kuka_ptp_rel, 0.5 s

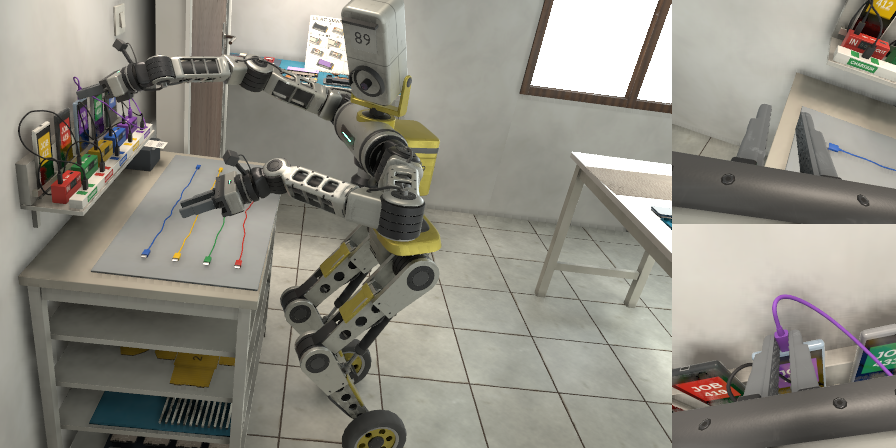R joints 109 7 -110 41 -121 53 66, 769 -155 332, 89 -24 -40, -26 -97 0, 11. L joints 104 73 -104 125 -147 49 72, 534 267 216, 90 -10 -41, -11 -99 1, 26. Torso joints 292. Base. Camera 596 1434 792, -29 -85 -45, -96 26 13

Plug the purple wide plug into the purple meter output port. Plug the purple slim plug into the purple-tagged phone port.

R: PTP_REL {A1 1.63, A2 -0.25, A3 0.45, A4 -0.48, A5 -0.14, A6 0.26, A7 -0.95}
R: GRIP(5.5)
L: PTP_REL {A1 0.09, A2 0.41, A3 0.04, A4 0.41, A5 -0.07, A6 0.02, A7 0.00}
